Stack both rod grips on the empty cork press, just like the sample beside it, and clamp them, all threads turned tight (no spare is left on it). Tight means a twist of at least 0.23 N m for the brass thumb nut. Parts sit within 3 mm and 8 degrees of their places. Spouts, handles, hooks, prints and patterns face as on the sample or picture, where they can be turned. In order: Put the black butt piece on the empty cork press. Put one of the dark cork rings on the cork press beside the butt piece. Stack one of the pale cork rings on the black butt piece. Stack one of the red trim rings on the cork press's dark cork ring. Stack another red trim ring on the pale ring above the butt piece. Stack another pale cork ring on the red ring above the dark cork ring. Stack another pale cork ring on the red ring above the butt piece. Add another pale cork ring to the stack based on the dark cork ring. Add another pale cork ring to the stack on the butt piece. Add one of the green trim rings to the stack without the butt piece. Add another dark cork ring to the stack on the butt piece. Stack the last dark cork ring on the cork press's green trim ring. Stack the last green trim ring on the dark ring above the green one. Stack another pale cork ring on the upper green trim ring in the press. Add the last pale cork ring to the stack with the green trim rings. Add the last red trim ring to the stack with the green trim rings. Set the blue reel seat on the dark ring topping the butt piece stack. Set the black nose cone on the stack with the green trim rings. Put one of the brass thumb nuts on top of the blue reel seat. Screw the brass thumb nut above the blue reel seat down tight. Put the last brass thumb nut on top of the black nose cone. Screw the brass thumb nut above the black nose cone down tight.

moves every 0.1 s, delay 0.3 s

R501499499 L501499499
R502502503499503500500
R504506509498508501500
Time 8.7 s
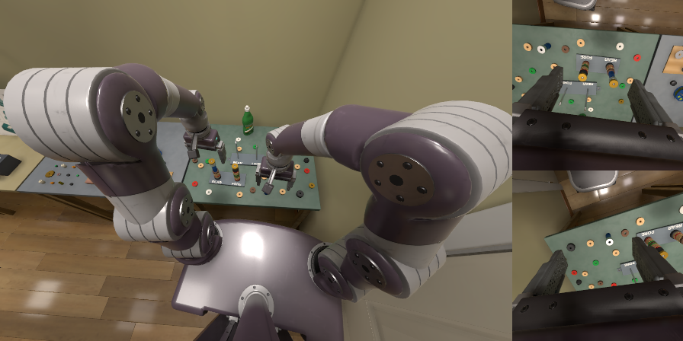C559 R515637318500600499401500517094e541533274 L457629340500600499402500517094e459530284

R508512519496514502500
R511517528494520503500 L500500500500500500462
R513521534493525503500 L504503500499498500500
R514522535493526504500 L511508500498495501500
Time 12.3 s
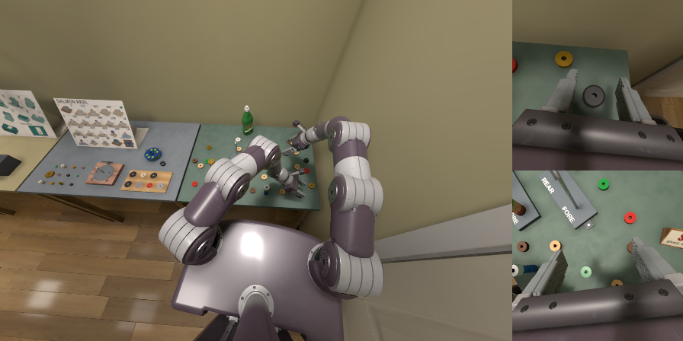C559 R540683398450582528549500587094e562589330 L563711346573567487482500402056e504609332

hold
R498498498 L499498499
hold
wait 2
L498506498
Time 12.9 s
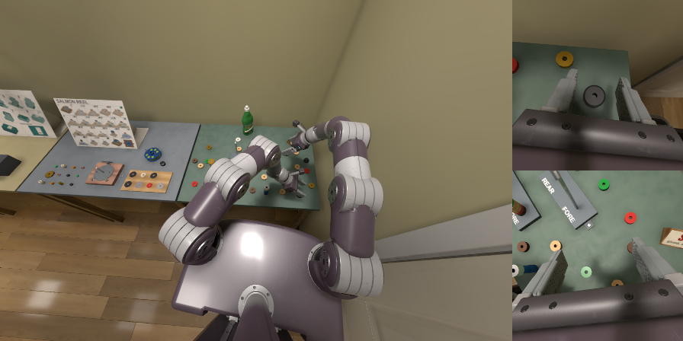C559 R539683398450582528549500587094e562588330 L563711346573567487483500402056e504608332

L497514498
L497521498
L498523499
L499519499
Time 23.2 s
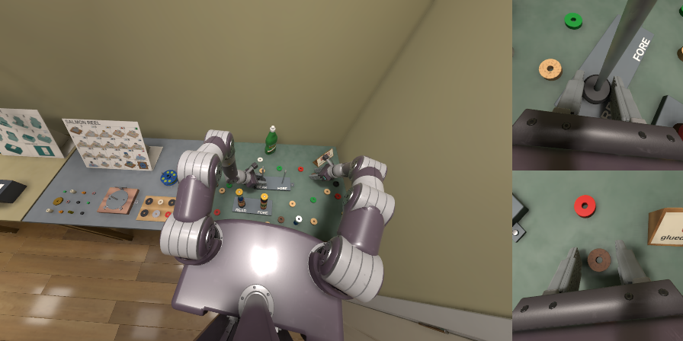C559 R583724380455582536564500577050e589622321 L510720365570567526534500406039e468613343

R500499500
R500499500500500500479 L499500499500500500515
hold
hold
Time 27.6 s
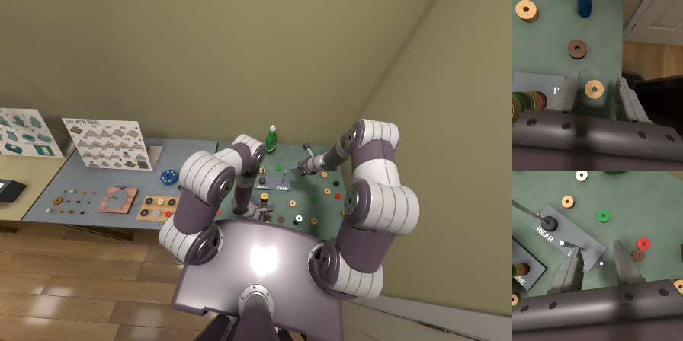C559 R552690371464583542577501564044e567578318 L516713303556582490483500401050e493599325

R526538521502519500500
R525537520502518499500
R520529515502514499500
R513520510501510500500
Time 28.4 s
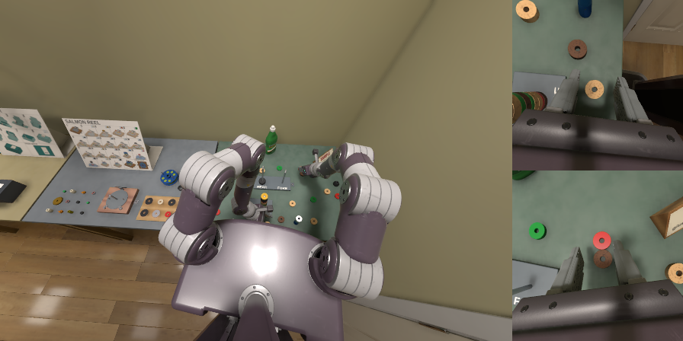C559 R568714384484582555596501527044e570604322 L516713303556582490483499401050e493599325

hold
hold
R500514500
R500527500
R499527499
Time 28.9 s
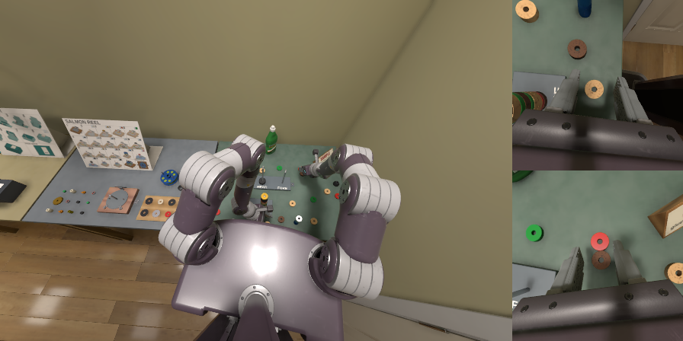C559 R568714384485582556596500526044e570604322 L516713303556582490483499401050e493599325

R499516499
R499508499
R500504499
hold
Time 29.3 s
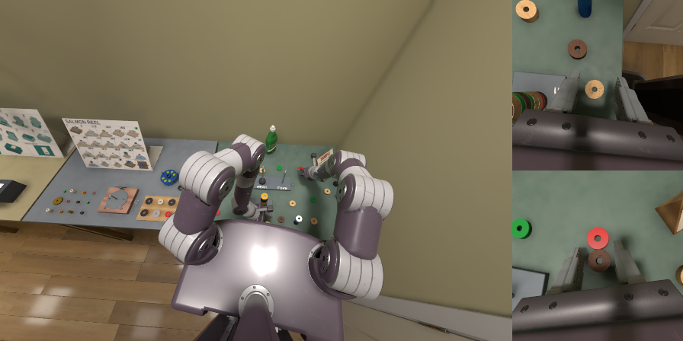C559 R568724384484582555596501526044e570614323 L516713303556582490483499401050e493599325

hold
R499499499500500499485
hold
hold
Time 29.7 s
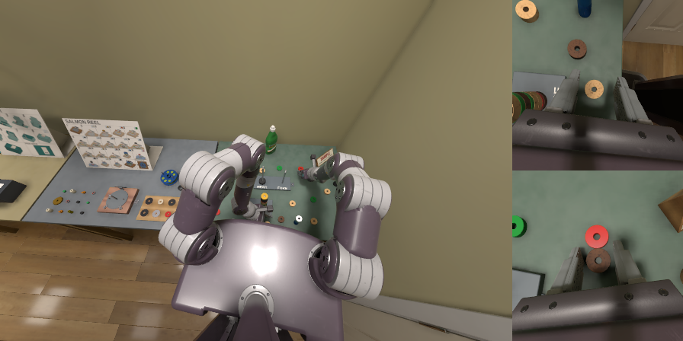C559 R569725385484582556596500526044e570615323 L516713303556582490483499401050e493599325

hold
R499497499500500500496
R499490499
R499482499500499500500
R497472497500494500500
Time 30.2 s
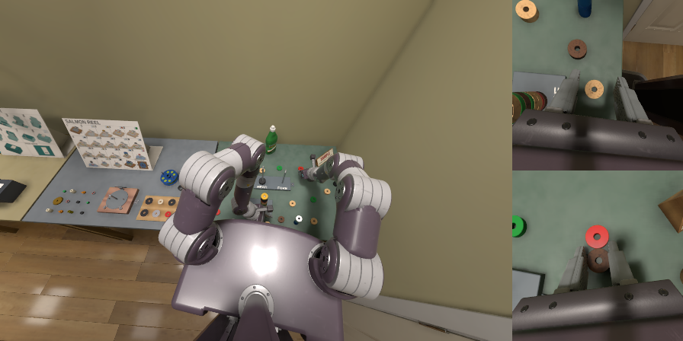C559 R568725384485582555596500526032e570615323 L516713303556582490483499401050e493599325

R494464494500488500500
R492463490499484500500
R491467484499482500500
R490471477499482500500
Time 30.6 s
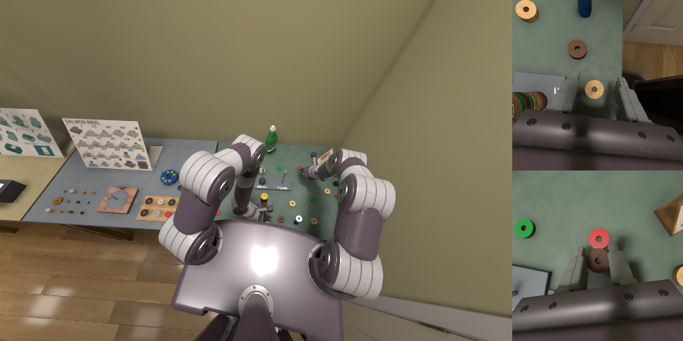C559 R568714384481582554594499534032e571604322 L516713303556582490483499401050e493599325

R489474471499482500500
R486476467499482500500
R481476466498482500500
R474476472498482500500
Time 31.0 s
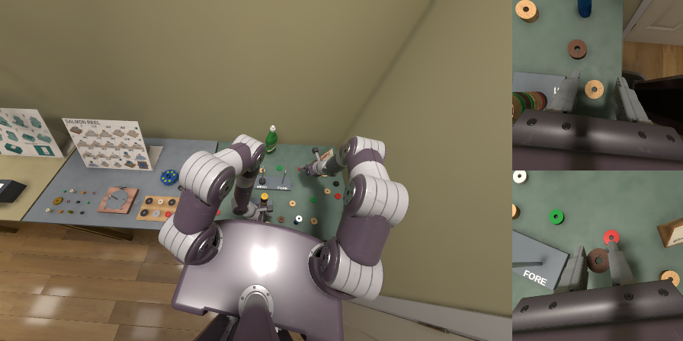C559 R564703377470582548584499554032e573590320 L516713303556582490483499401050e493599325

R467475480498481499500
R461474489498482499500
R459474494499484499500
R466479497499487499500
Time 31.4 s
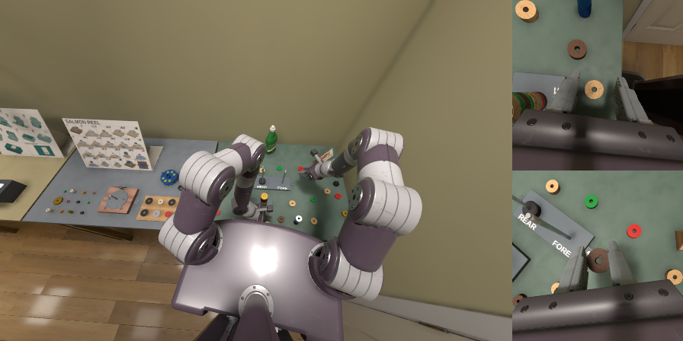C559 R556693365460583538568499573032e571579317 L516713303556582490483499401050e493599325

R477486498499491500500
R488492499
hold
R499499499500499500500
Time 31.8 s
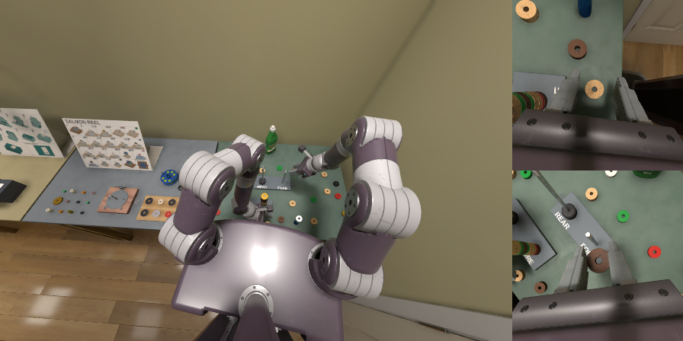C559 R542684363455585528552499586032e563572317 L516713303556582490483499401050e493599325

hold
hold
R494499502
R489500505
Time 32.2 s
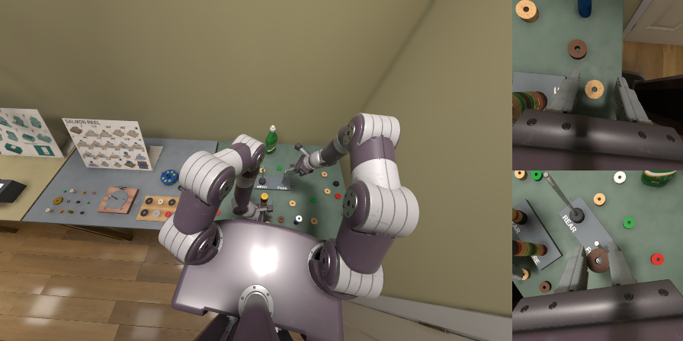C559 R540683362454585526549500587032e562571317 L516713303556582490483499401050e493599325

R486501506e491502507
R487501506
R491502504
R495503501
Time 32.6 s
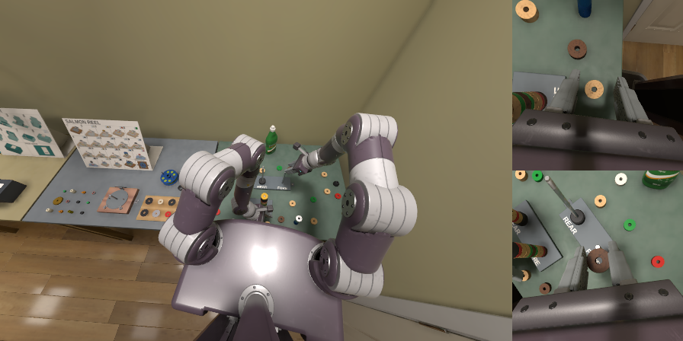C559 R537683364454585526549500587032e560572318 L516713303556582490483499401050e493599325

R498503499
R499504499
R500505499
R500506499
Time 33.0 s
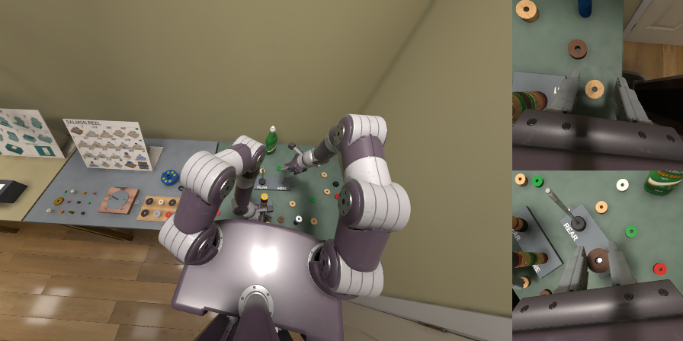C559 R534685365454585526549500587032e558574319 L516715303557582490483500401050e493601325

hold
hold
hold
hold
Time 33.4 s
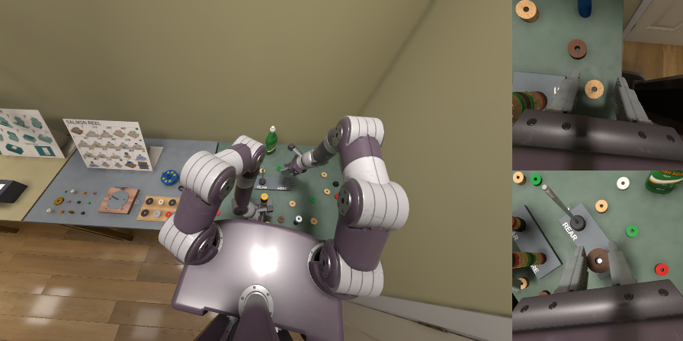C559 R534688365454585526549500587032e558576320 L516715303556582490483499401050e493601325

R499504499
R498511500
R499521500
R499531499
R500541499502501502500
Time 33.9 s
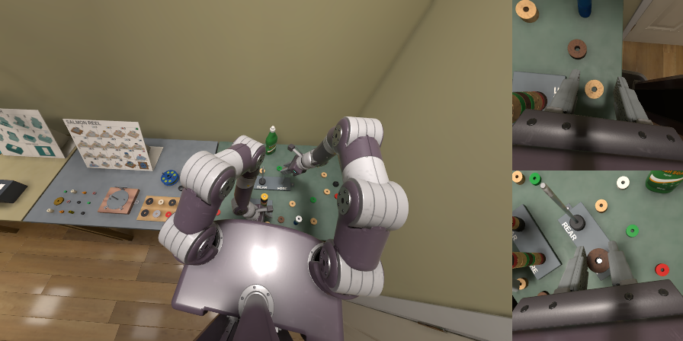C559 R534689366454585526549500587031e558578321 L516714303556582490483500401050e493601325

R501546499503501504500 L500502499
R501550498 L500515499
R501547498502500501500 L500528499
R500535498501500500500 L500526499
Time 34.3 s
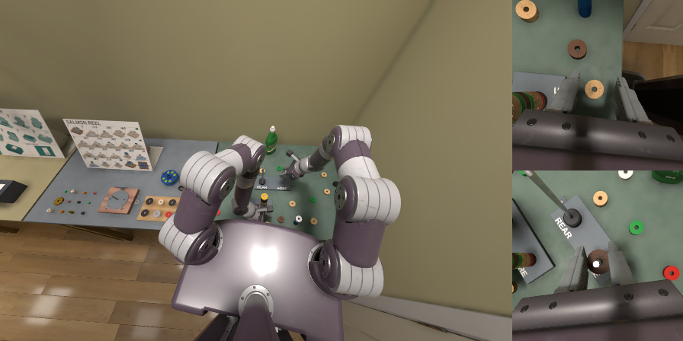C559 R534704366452584527549500587031e560594325 L516715303556582490483500401050e493601325

R500520498 L499516499
R500509499 L499508499501500500500
R500504498 L499504499
L500501499
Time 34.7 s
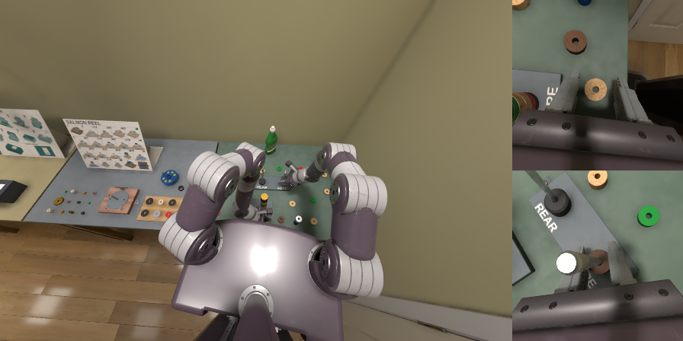C559 R534721365450582528549500587031e561608325 L516724303557582490483499401050e493611325

R500500499
hold
R500500499500500500516 L500499499500500500479
hold
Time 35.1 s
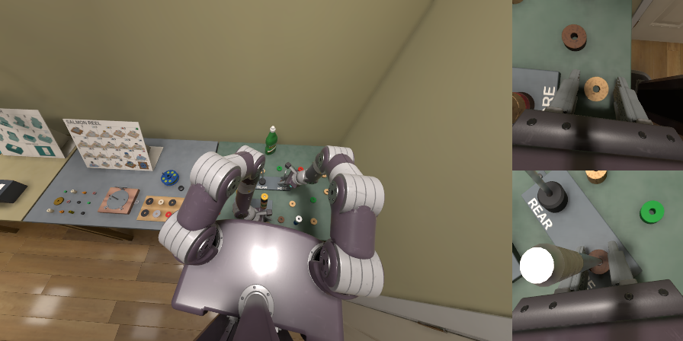C559 R534722366450582529550500587031e561610326 L516726303557582490483500401050e494612325

hold
hold
R500498498 L499498499
R506494495 L499490500500500500497
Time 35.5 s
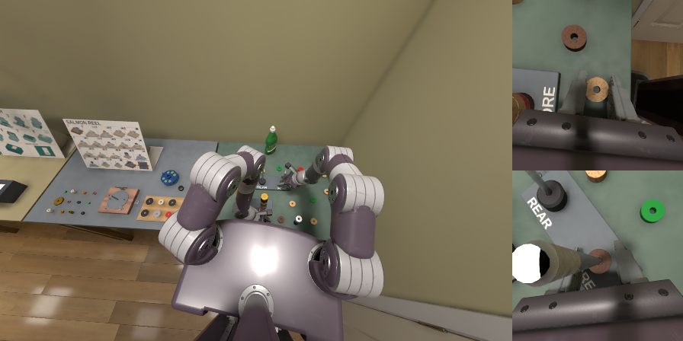C559 R534723365450582528550500587047e561610326 L516726303557582490483500401031e493612325

R513490492500500500503 L498480500
R523485491 L493466501
R530483493500501500500 L487456503
R533486510500503500500 L483451506500500501500
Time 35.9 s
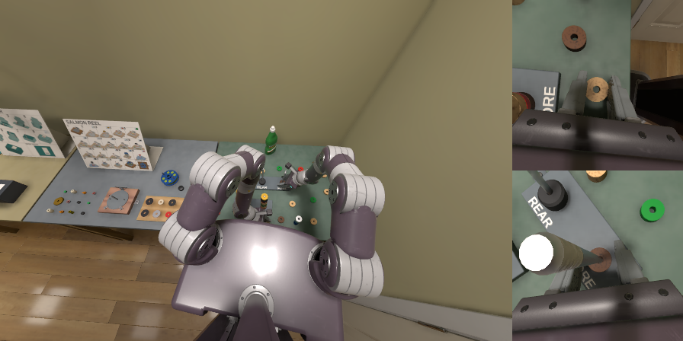C559 R536721364450582528550500587047e563607325 L516723303557582490483500401031e493608325

R533492528500505500500 L481450507
R531497539500506500500 L480450508
R530498542500507499500 L480450511
R528499542500507499500 L483455520500500501500
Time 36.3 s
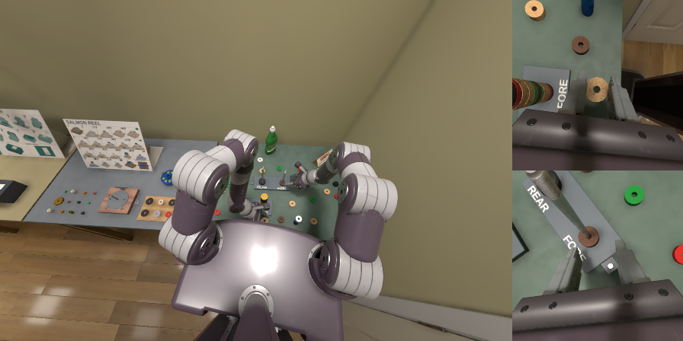C559 R548716366451582530552500585050e572604325 L510705305556582491483500401031e483587327

R526499540500507499500 L487461530
R520500532501506500500 L492472541500501501500
R514500522501505500500 L497482549500501501500
R507500511 L501491554
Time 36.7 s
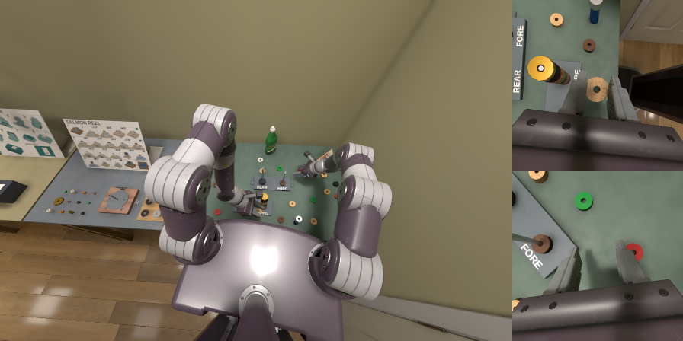C559 R561716384454582534560501580050e576611328 L503685312555583491484500401031e471566324

R502499504 L503495555500500501500
L503497554
L503497553
L504496553501499501500
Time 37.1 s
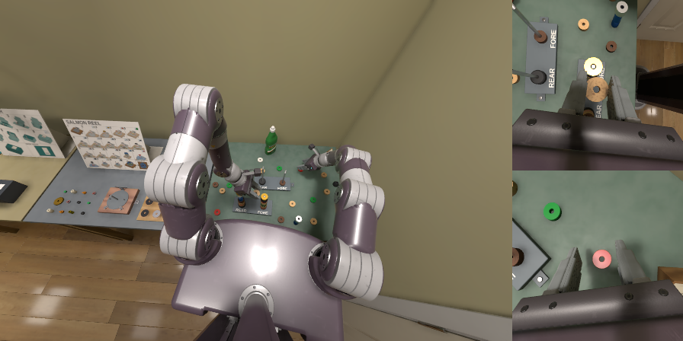C559 R566716392456582536564500577050e577615328 L502679332554583490483500402031e468562329

L504496551
L503497540
L501498527501500500500
L501498513
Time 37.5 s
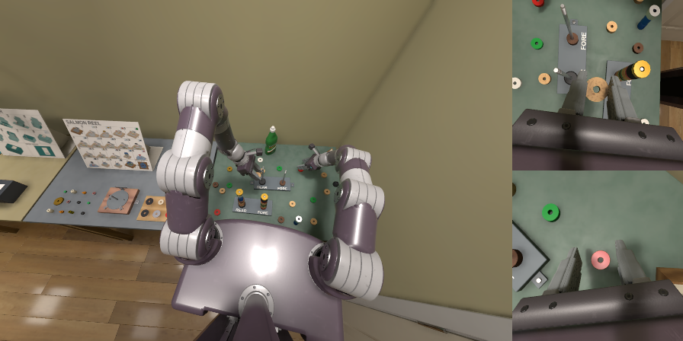C559 R566716392456582537564500577050e577615328 L504678355553584490483500401031e468565335

hold
L500499499
hold
L501499499
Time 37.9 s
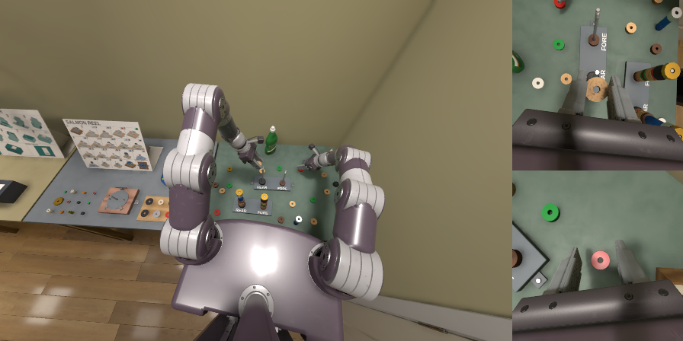C559 R566716391456582537564500577050e577615328 L504677365553584491483500401031e468568336

L506500498
L511500497
L513501496
L513501496
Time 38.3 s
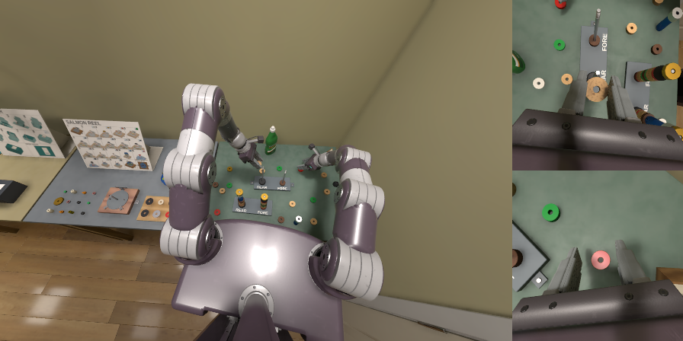C559 R566716392456582537564500577050e577615328 L505677365553584491483500401031e469568337

L509502497
L505503498
L501503498
L500504499
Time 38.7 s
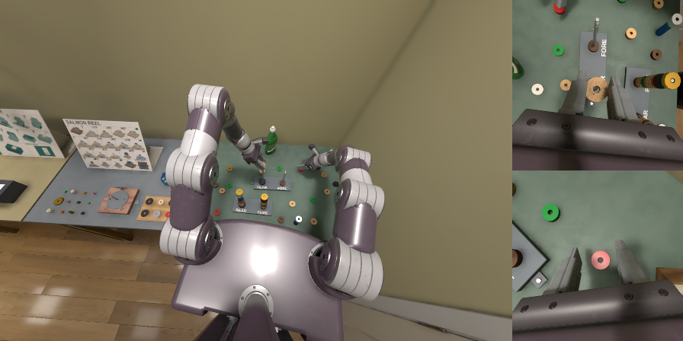C559 R565716392456582537564500577050e577615328 L510678364553585491483500401031e472568336

L499505499
L499506499
L499504499
hold
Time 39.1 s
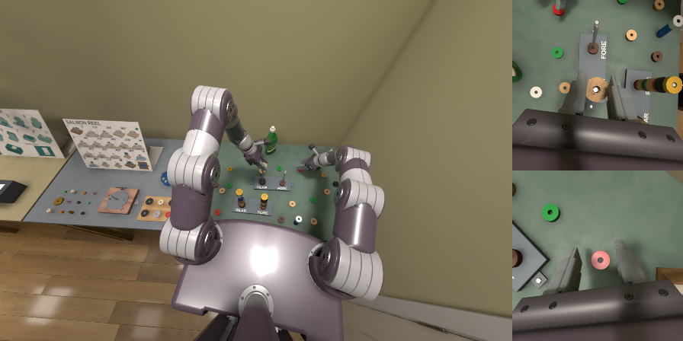C559 R566716392456582537564500577050e577615328 L511680364553584491483500401031e473570337

hold
hold
L500504499
L501510499
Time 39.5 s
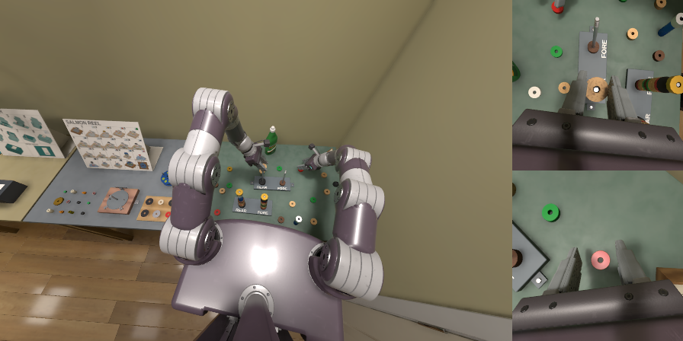C559 R566716392456582537564500577050e577615328 L511682364553584491483500401031e473571338

L501521499
L501533499
L500544499500500497500
R500502499 L498550499500500495500
R499513499 L498552500
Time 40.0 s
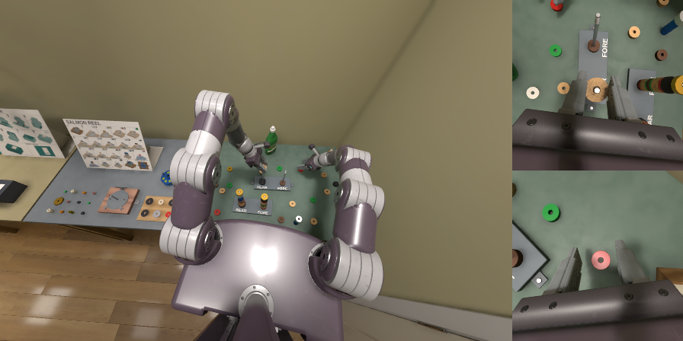C559 R566716392456582537564500577050e577615328 L511688364553585491483500402031e474578341

R498524498 L498550500
R499523498 L499536499
R500514499 L499520499500499500500
R500507499 L499508500
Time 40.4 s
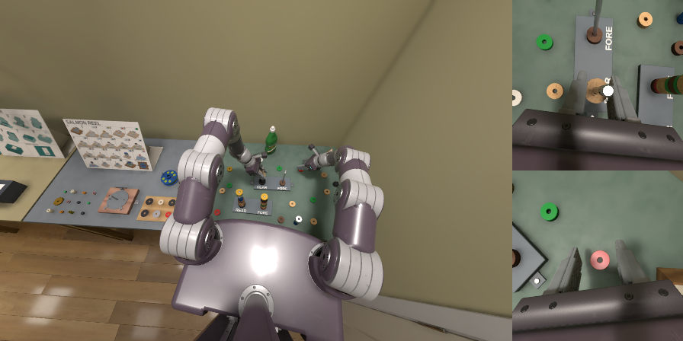C559 R565720392456582536564500577050e577621327 L511709364556582490482500402031e473599346

R499504498 L499504499
hold
hold
hold
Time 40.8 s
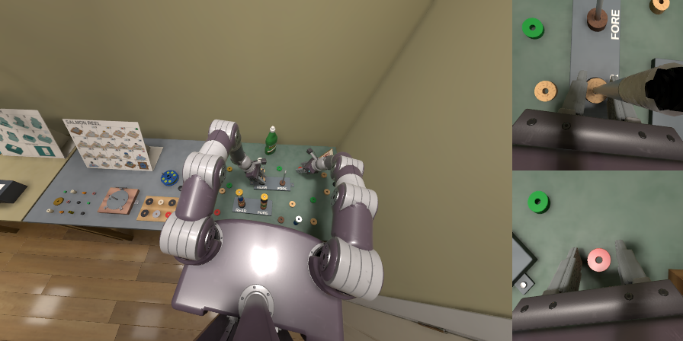C559 R565726391456582537564500577050e577626327 L511717364557582490483500401031e473605347

R499499499500500500479 L499500499501500500516
hold
R500499500 L500499499500500500500
hold
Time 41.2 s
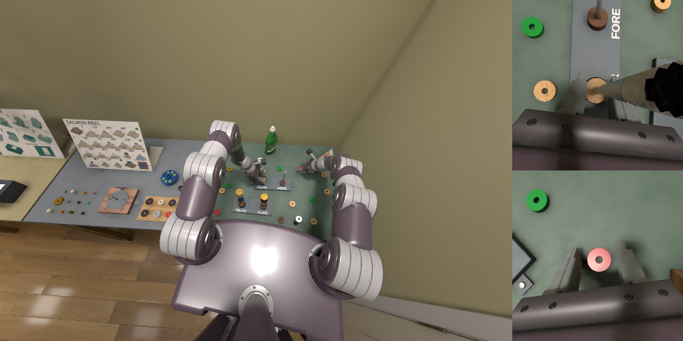C559 R565726391456582536564500577038e577626327 L511718364556582490483500401047e473605347

R500494499 L495496500
R499486498501500500497 L486491502
R496476493 L474487501500500500503
R491467484 L463486497
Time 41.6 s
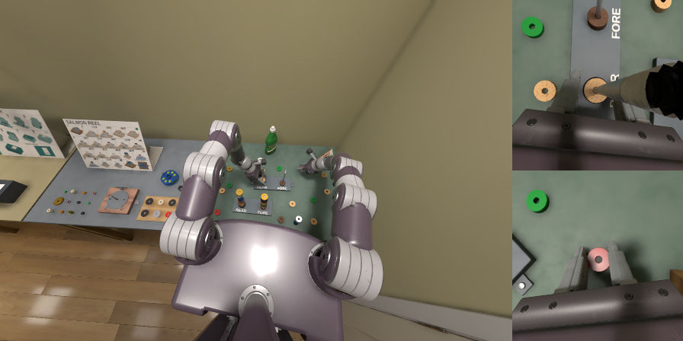C559 R565726391456582536564500577031e577626327 L510718364556582490483500401047e472604347

R486461476 L456490488
R483460471 L453497477
R482461468 L452502469
R481462468499499500500 L454504465
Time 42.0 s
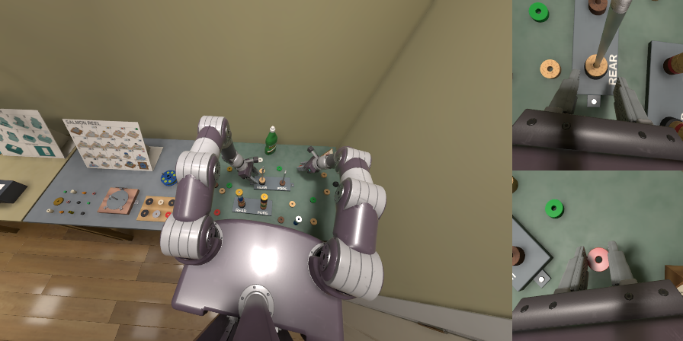C559 R562714386456582538564499577031e576609327 L496713363557582491483500401050e462599347

R480463468 L456504463
R477465469498499500500 L457504460
R473467471497500499500 L459504458500500501500
R468470474497500497500 L460504456
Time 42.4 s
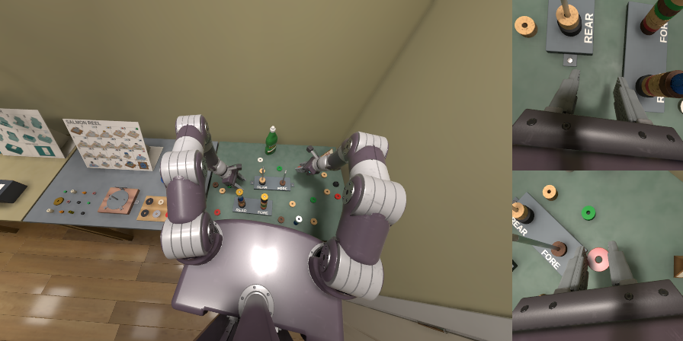C559 R554696372457582537564499577031e572588322 L475714348557582491483501401050e445598344

R469478479497499497500 L462503456
R475486486497499498500 L463502455
R484493492497499499500 L469502460
Re494494503 L477501470e468503486
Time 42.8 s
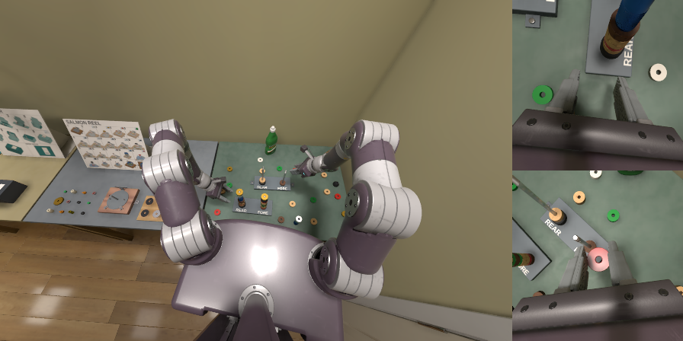C559 R544686363460585535564499577031e563573315 L461715333557582491484501401050e428598337

L487501481
R501499500500500500500 L495500491
hold
hold
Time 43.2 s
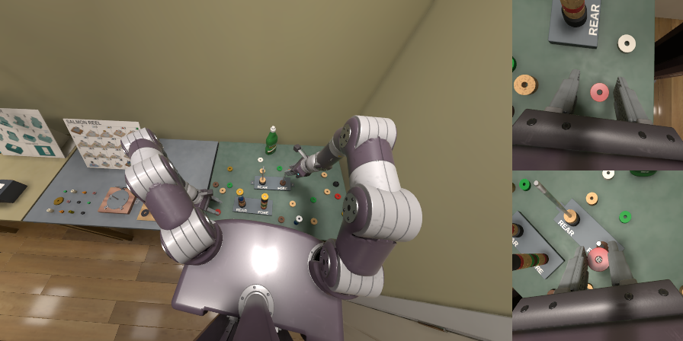C559 R540684362461586532564500577031e560571315 L451716321557582491484501401050e414599330

hold
hold
hold
R502500499 L502500499
hold
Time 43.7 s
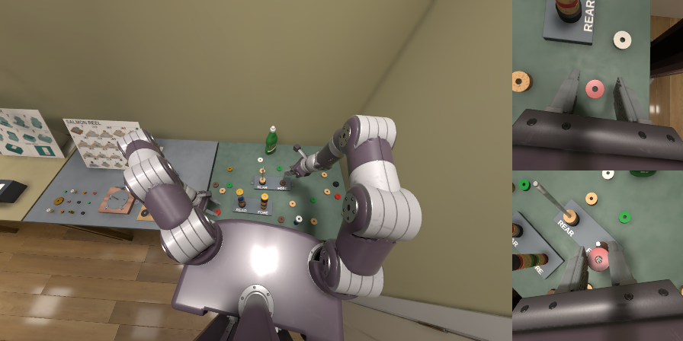C559 R540684362461586532564500577031e560571315 L450716320557582491483500401050e413599329

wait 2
R497499502
R492500506
R490501508 L500499499
R491501508
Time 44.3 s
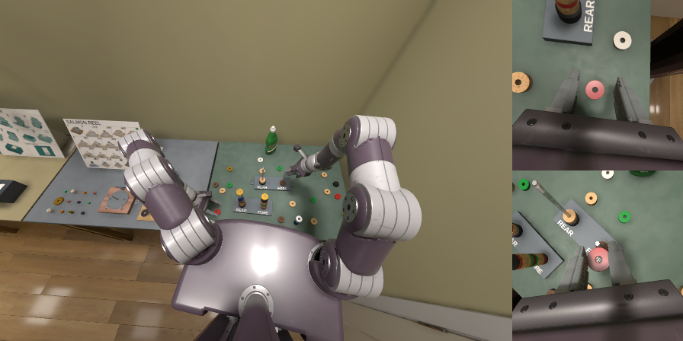C559 R540684362461586532564500577031e560571315 L451716320557582491483500401050e414599329

R494502504
R497502502
R500503500
R501504499
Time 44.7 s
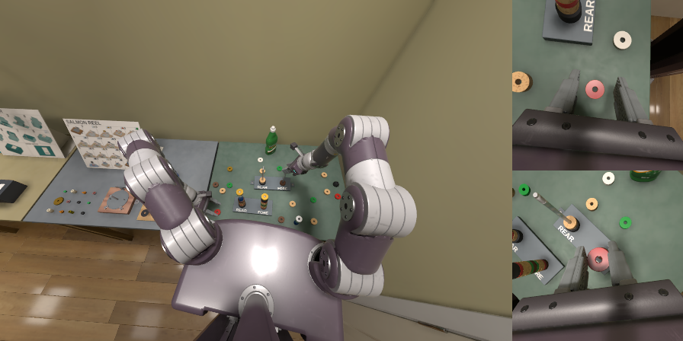C559 R536685365461586532564500577031e557572317 L451716320557582491483500401050e414599329

R501505499
R501506499
hold
hold
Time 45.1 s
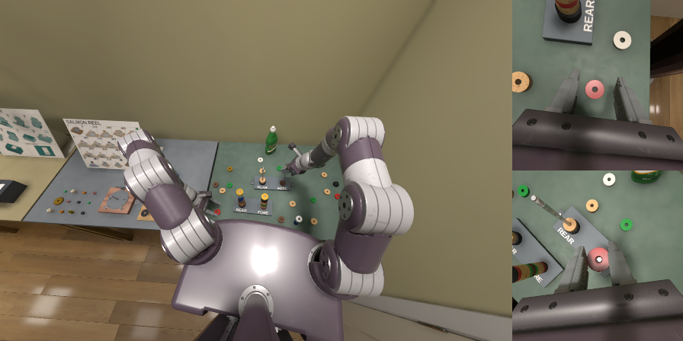C559 R535687366461586532564500577031e557574318 L451716320557582491483500401050e414599329

R501499499
hold
R501500499
R500504499
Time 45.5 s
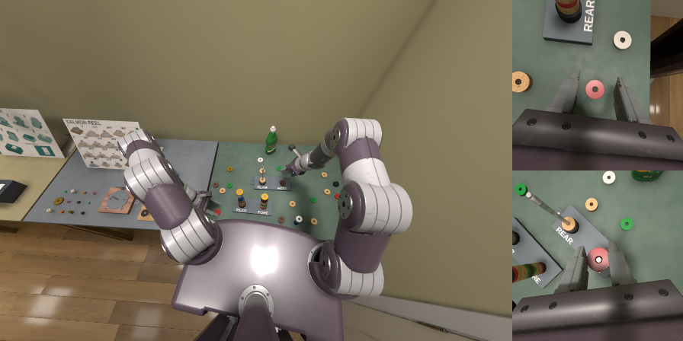C559 R536688366461586532564500577031e557575318 L451716320557582491483500401050e414599329

R500510499
R500519499
R500528499501500501500
R501535499503500503500e505535509
R502541498505500505500 L501501499
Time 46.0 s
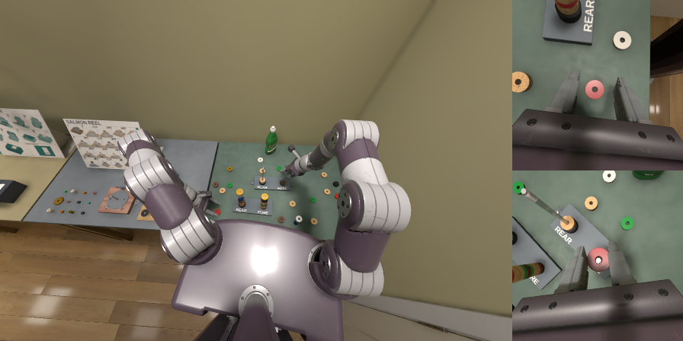C559 R535693366461586532564500577031e557579320 L451716320557582491483500401050e414599330

R503543498504501504500 L501512498
R502542498 L501522498
R501531498 L501522498
R501518498501500500500 L500515499
